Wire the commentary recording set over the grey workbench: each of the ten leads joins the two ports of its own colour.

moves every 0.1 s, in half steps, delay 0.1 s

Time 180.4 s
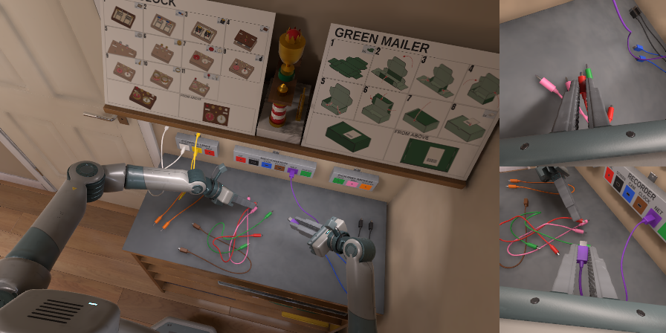C559 R556777368449562560576501564017e586763247 L521807394575566500550443435011e393731374

R520446557500548500500
R520448557500548500500e491508542
R520448557501548498500e487510552
R521448555500548500500e483512561
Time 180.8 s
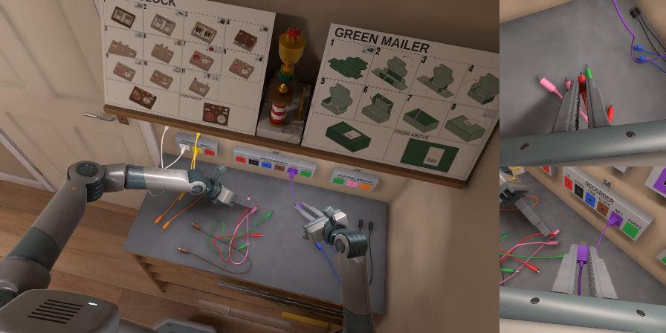C559 R560769378468562572592501540017e585764253 L521807394575566500550443435011e393731374

R523450556500548500500
R524452557500548500500
R523454559498546499500
R523456559499548497500
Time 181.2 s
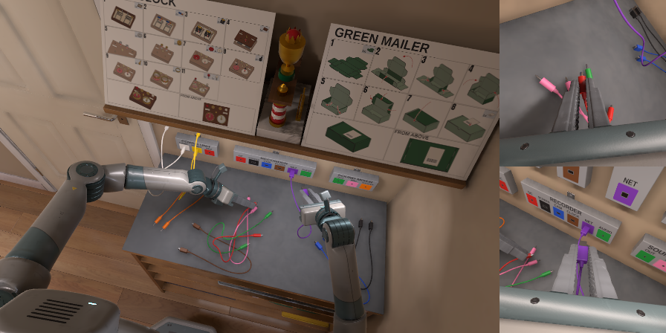C559 R565761389490562578599501512017e582765266 L521807394575566500550443435011e393731374

R525460560499546497500
R524468562501544498500
R523476563500538500500
R520484564500530500500
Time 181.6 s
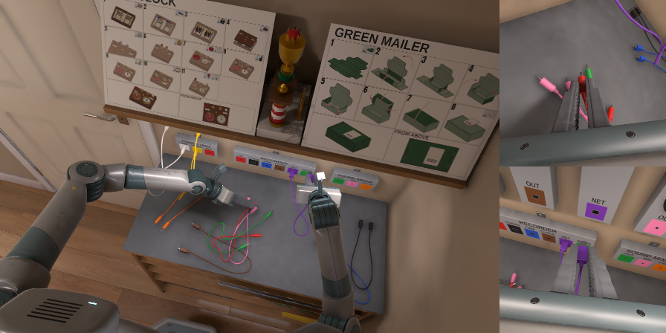C559 R569755400511563577599500486017e576765282 L521807394575566500550443435011e393731374

R516490562500518500500
R513492549501510498500
R508494534
R502496518
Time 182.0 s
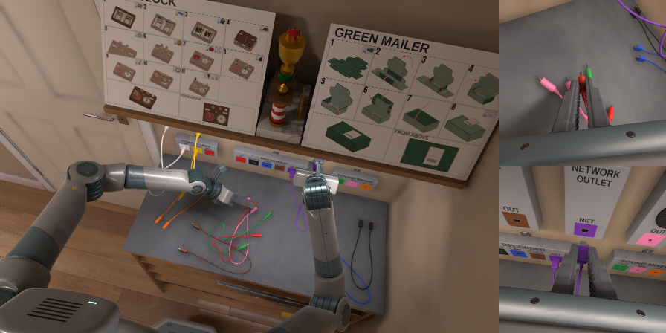C559 R572754409518563576597500477017e573763292 L521807394575566500550443435011e393731374

hold
hold
hold
hold
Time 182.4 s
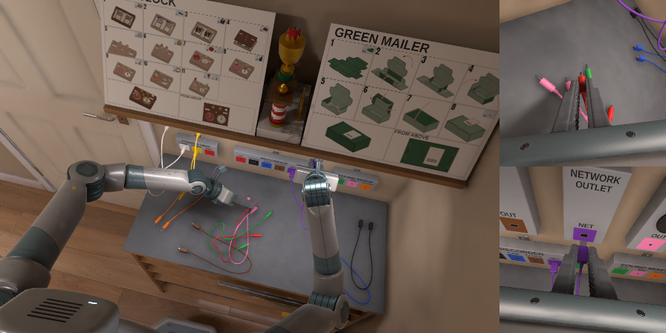C559 R572754410518562576597500477017e572763292 L521807394575566500550443435011e393731374

hold
hold
R499498502
R502498508503498499500
